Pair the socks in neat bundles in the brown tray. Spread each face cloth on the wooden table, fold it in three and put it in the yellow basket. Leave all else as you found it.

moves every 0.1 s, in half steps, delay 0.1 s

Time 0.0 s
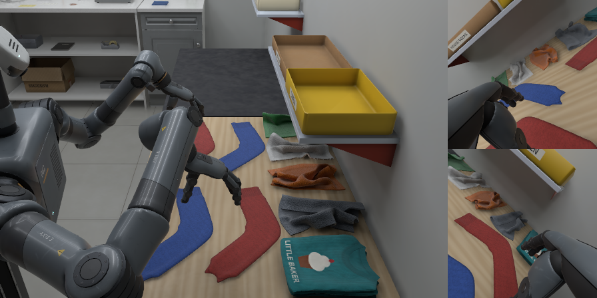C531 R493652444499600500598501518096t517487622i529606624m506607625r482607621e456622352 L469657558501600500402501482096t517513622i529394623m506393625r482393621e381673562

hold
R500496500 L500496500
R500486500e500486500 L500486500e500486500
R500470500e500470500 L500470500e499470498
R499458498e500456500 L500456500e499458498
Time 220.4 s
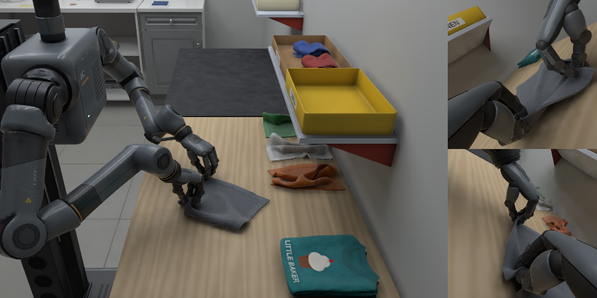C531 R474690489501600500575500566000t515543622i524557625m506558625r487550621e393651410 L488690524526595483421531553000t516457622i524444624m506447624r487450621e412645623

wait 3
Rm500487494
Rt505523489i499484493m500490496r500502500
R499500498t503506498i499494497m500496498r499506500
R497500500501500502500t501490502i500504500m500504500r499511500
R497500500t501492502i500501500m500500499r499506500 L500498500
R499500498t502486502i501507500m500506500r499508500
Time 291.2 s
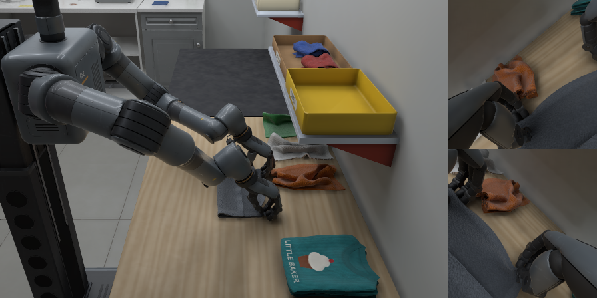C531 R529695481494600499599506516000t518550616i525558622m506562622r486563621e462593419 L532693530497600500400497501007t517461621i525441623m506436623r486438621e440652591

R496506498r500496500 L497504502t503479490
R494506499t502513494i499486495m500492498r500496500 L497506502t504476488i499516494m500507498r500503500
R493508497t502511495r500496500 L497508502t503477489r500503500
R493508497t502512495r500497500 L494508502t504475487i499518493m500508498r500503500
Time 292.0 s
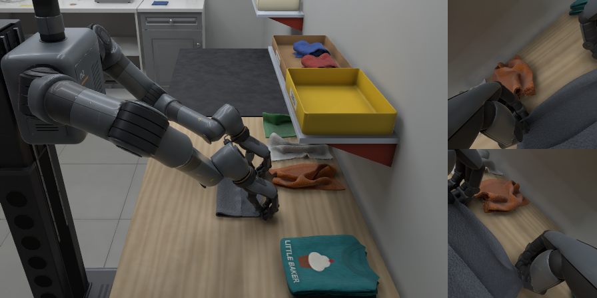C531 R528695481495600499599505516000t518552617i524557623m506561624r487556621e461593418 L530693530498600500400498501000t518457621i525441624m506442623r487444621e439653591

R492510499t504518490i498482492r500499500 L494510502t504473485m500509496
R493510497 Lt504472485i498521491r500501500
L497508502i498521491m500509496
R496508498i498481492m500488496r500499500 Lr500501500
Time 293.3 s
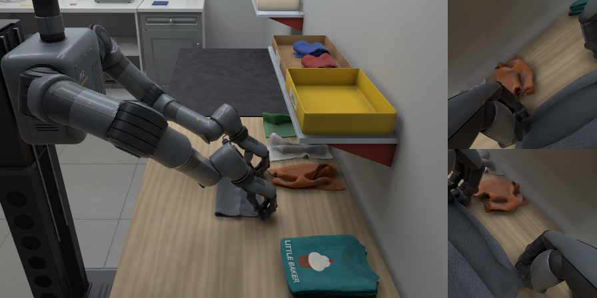C531 R527695481495600499599505516000t517552618i524557624m506560625r487553621e461593418 L529693530498600500400498501000t517458621i525442625m506443624r487447621e439653592

R492496499501500494500 L494498502500502497500
R487486499500500490500 L490488503501504492500
R484478499499500486500t504520488m500488494 L486480501502506489500r500501500
R483476500501500484500 L486476501501506487500
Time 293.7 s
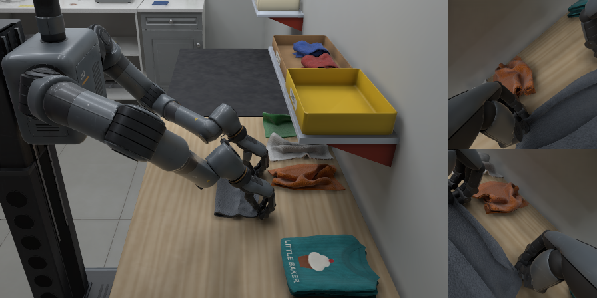C531 R525693481500600499599500516000t517552618i524556624m506560625r487553621e458594414 L528692530502600500400502503000t517458621i525442625m506443624r487447621e436654594

R481478501501500484500 L484478502501506484500
R480480500500500483500 L483478500501506484500
R478480501500500480500 L483480500500506483500
R477478502500500480500 L480482500500506483500
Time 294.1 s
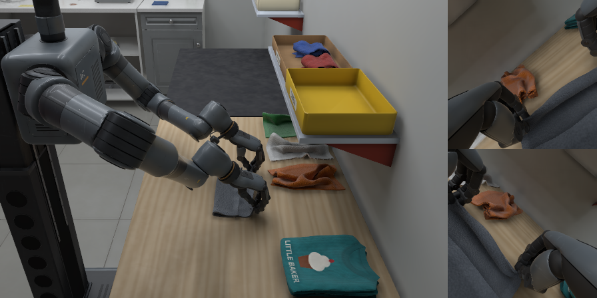C531 R521688481513599500598487516000t517552618i524556624m506560625r487553621e454595409 L525687531513599500401513508000t517458621i525442625m506443624r487448621e432654598

R475482503500500483500 L477484499501504482500
R475486503500500483500e490508490 L477488499500504480500
R475492503500500480500e491510491 L478494501500504480500e470506520
R477496502500500480500e491520494 L478498501500504480500
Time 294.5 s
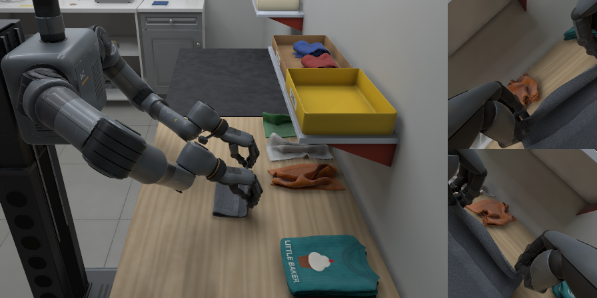C531 R517684482525597500596475516000t517552618i524556624m506559625r487553621e451597407 L521684530525597500404525511000t517457621i525442625m506443624r487448621e427656601

R477500502499500481500e491522494 L480498500500504480500
R474506502499500481500e493528497 L478506501501504482500m500510496
R474506502501500482500e493524497 L478506501501502482500
R477510502500500483500 L478506501500502483500i498523490
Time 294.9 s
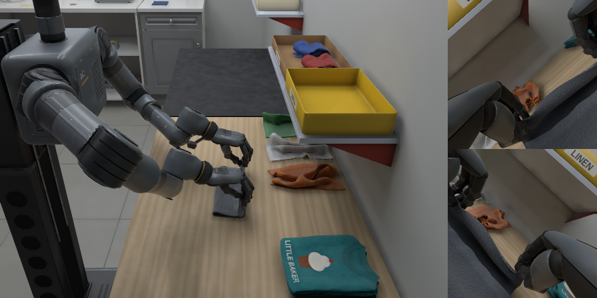C531 R512684482541591499590460516000t517552618i524556624m506559625r487553621e449602405 L517683531541591500409540514000t517457621i525441625m506443624r487448621e418657605

R480510502500500483500 L481506501500502483500t505470484m500510495
R481510501500500483500 L483510500500502483500
R481512501498500484500 L483514500500502483500
R483516500499500486500 L483516500501502484500i498524489m500511495r500501500
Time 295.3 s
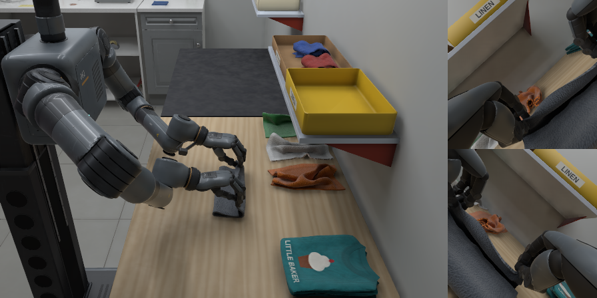C531 R508686482552585499584449516000t517552618i524556624m506559625r487553621e448608406 L513685531552585500416551515000t517457621i525441625m506443624r487448621e411658606

R486520501499500486500 L486518501502502486500t505470483
R488518501499500488500 L488516501502502489500
R491512501501500492500 L493512500499502491500
R496506501 L496508501
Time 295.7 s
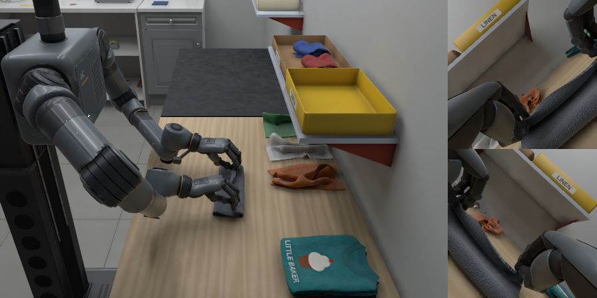C531 R505689483560580499579441516000t517552618i524556624m506559625r487553621e448613407 L510688531560580500421559517000t517457621i525441625m506443624r487449621e407659606

hold
hold
R500500500500500503500 L500498500500500503500
R500498500499500506500t505519489 L500496500502500506500t505470484
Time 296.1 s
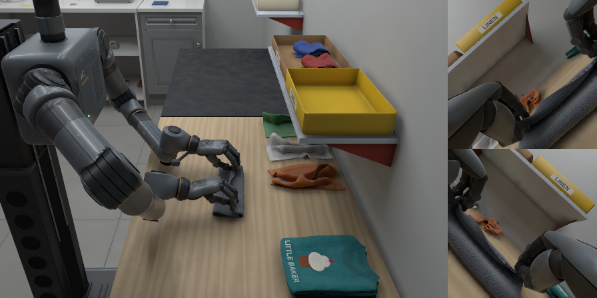C531 R505690483561579499578440516000t517552618i524556624m506559625r487553621e448614407 L510689531561579499422560517000t517457621i525441625m506443624r487449621e407659606

R500496500499500508500t503511494i499485494m500491496r500501500 L500494500501498509500t503478489i498519492m500508496r500498500
R498494501499500513500t501495502i500496498m500496498r500505500 L499494498501498512500t501495498i499508497m500502499r499494500
R498494501501500514500t500482506i500504501m500501500r499508500e502480496 L497496500499500513500t500509502i500499499m500497500r499492500
R496496501501500514500t500481506m500501500r499506500 L494496499499500516500i500500499m500498500
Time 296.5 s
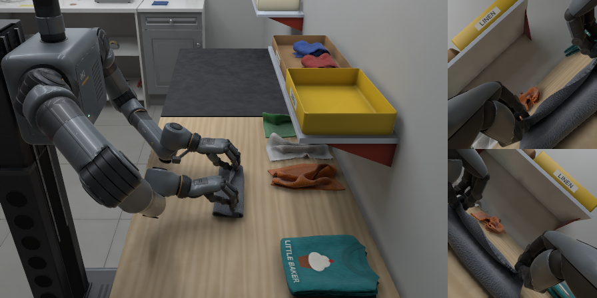C531 R504689483555584499583446516000t517550619i524556624m506558624r487555621e448610406 L510688530555584500417554516000t517458622i525441625m506442625r487446621e408659606

R494496499499500516500t500481505i501506501m500506501r499506500 L494496502499500516500t500513502i500495500m500495500r499493500
R493496500499500516500t500493501i500502500m500502500r500502500 L494496499501502514500t500507501i500497500m500497500r500496500
R493498500500500517500t500495500i500505500m500505500r500505500 L493496500502502516500t500506500i500495500m500495500r499494500
R490498500500500517500t500500499i500501500m500501500r500501500 L490498500501502519500t500501500i500498500m500498500r500497500
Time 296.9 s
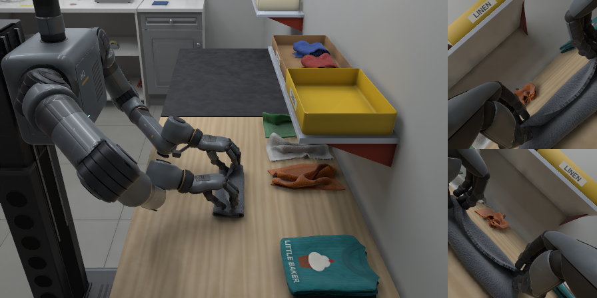C531 R503689483544590499588456516014t517531624i525561625m506562625r486562621e447607405 L508687530545589499412544517016t517470624i525438624m506438624r486438621e411658607

R490498500500500517500t500496500i500505500m500505500r500505500 L487498499501502519500t500503500i500496500m500496500r500496500
R487498499501500519500m500503500 L486498501501502519500
R486498498501500519500e500476497 L487498502501500519500
R484498499500500517500t500498500m500501500 L487498502500500517500t500502500i500498500m500498500r500498500
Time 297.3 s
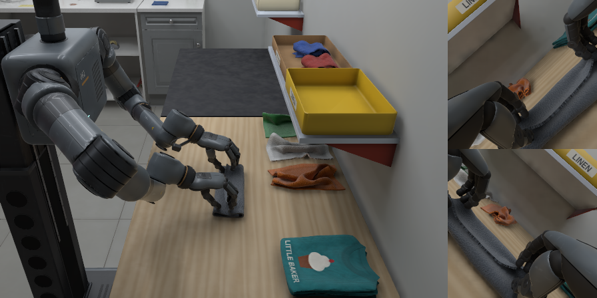C531 R500688483532595499594469516022t517528624i525566625m506566624r486566621e447603403 L505687531532595500407531518022t517472624i525434624m506434624r486434621e413657607

R481498501500500517500t500497500i500502500m500502500r500502500 L484498502500500517500t500503500i500497500m500498500r500497500
R480496500500500517500i500502500 L481496501502500516500
R478496501499500516500m500502500 L478496501501500514500
R480496500499500513500 L480496500501500514500
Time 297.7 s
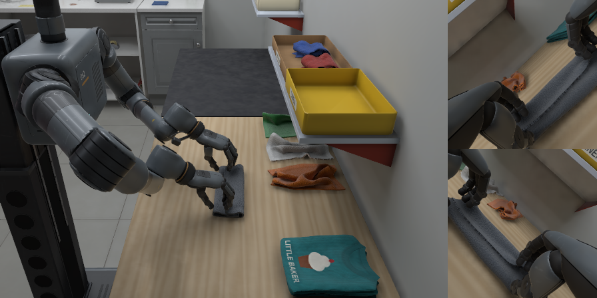C531 R496688483520598499597481516026t517525624i525568625m506568625r486568621e446599402 L501687531520598500404520519027t517475624i526431624m506432624r485431621e414657608

R484496499500500510500 L482496503501500512500e506492505
R489494498500500510500t500498500i500502500m500502500r500502500 L487492502501502509500t500502500i500498500m500498500r500498500
R490488500500500507500 L489488505500502507500
R492480499499500506500 L491482509499504506500m500498500
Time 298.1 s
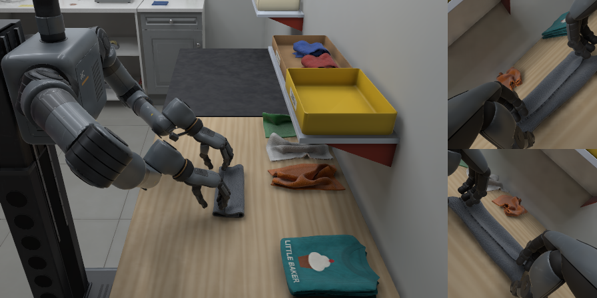C531 R492687482512599499598488516029t516524624i526569625m506570625r485570621e445596402 L497686531512599500403512519029t517476624i526430624m506431624r485430621e415655609

R493474500501500504500 L491476511501506504500
R494470499501500504500t500498500i500501500m500501500r500502500 L492472513501508504500t500501500i500499500m500499500r500499500
R497474500 L495474511501506502500m500499500
R499480498i500501500 L496480508501504502500t500501500
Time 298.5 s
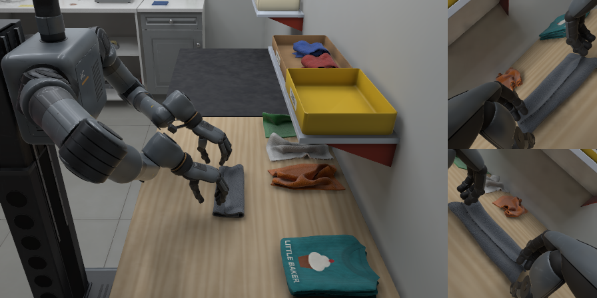C531 R491681482509600500598491516032t516523624i526571625m506571625r485571621e443593400 L495680534509600500403509524032t517477624i526429624m506429624r485428621e416653612

hold
R500496500 L501496502500502500500
hold
hold
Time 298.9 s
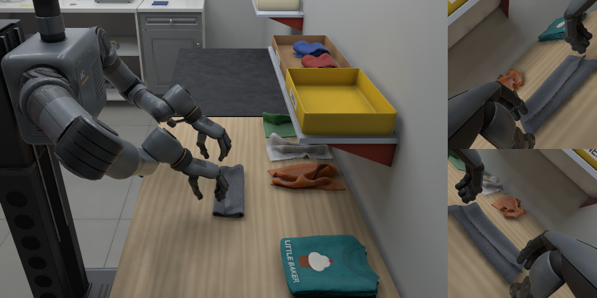C531 R491679482509600499598491516033t516522624i526571625m506571625r485572621e443592400 L495678534509600500404509526033t517478624i526428624m506429624r485428621e416652613

R512502503501500504500 L510502497501500504500
R526504508499502508500e523492518 L525504494501500509500
R544508513498502514500e536486529 L541508492502502513500
R552512517499502518500t500498500i500502500m500502500r500501500e539490533 L550510491502502516500t500502500i500498500m500498500r500498500
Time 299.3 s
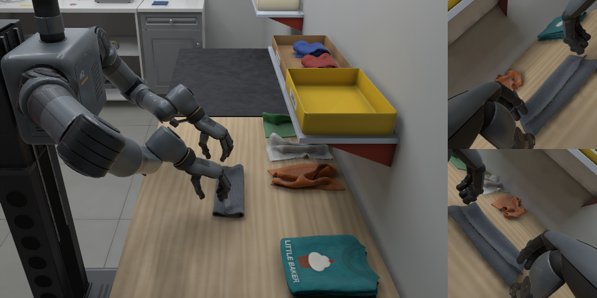C531 R493680483506600499599494516033t516522624i526571625m506571625r485572621e445591401 L497679534506600501404505526033t517478624i526428624m506429624r485428621e419653611

R552510517500504517500e537490535 L549508489502502516500
R545510514499504516500 L543510491502502513500i500499500
R538510512499502513500 L536510491503502510500
R534508513500502510500 L531510492501502509500
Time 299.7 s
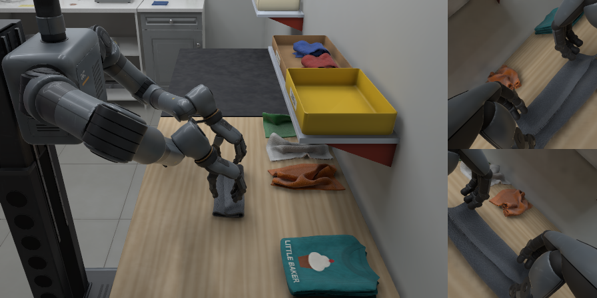C531 R503683486493600498599507513037t516520624i526573625m506573625r485573621e453589409 L507681532494600502404494527036t517479624i526427624m506427625r485426621e430651606

R524510510500502507500 L524512495500502507500
R516512505499500506500 L516512498501502504500
R507514503 L509512499
R503514500 L502514499500500500500
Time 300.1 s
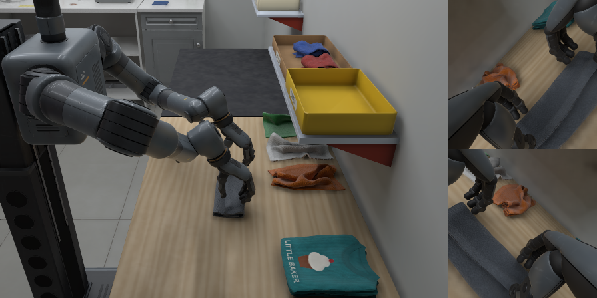C531 R509685488486599498598514513037t516520624i526573625m506573625r485573621e457590414 L513684531488599504405488529037t517480624i526427624m506427625r485426621e435650602

R500518500 L497518500
R499520498 L497520500
R497518500 L498518501
R498516501 L498516501
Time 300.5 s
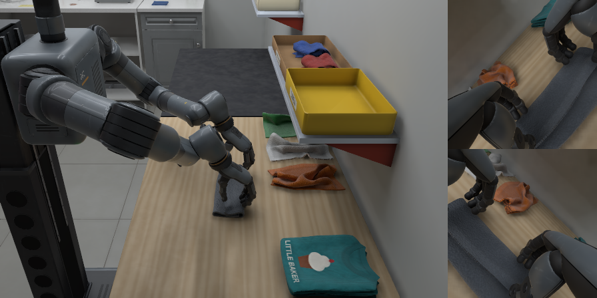C531 R509689488486599498598514513037t516520624i526573625m506573625r485573621e458592414 L512687531488599503405488529037t517480624i526427624m506427625r485426621e434651602

R497512500 L497512500
R497508500 L497506500
R496502501 L496502501
R494500502 L493502500
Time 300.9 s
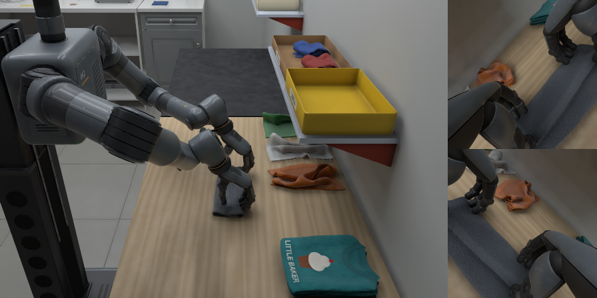C531 R508691488486599498598514513037t516520624i526573625m506573625r485573621e458594414 L512690531488599503405488529037t517480624i526427624m506427625r485426621e433652602

R493500500 L493500500
R490500500 L491500501
R487500499e499494498 L488500501
R486500501 L486500501
